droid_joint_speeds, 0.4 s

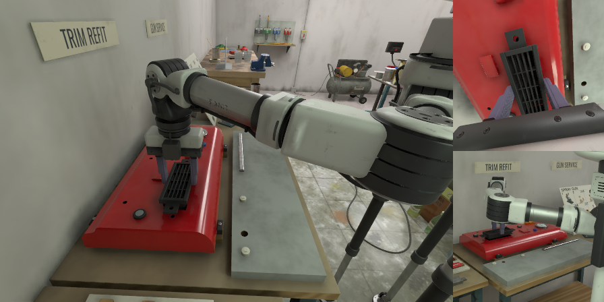R joints -57 96 86 92 84 94 52, 777 107 954, 0 0 -100, -100 -5 0, 57. Torso joints 634. Base. Camera 643 512 1275, 6 -86 -51, -100 -8 3

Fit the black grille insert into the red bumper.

[0.00, -0.02, 0.03, 0.00, 0.03, -0.02, 0.00, 0.57, 0.000, 0.000, 0.000, 0.000]
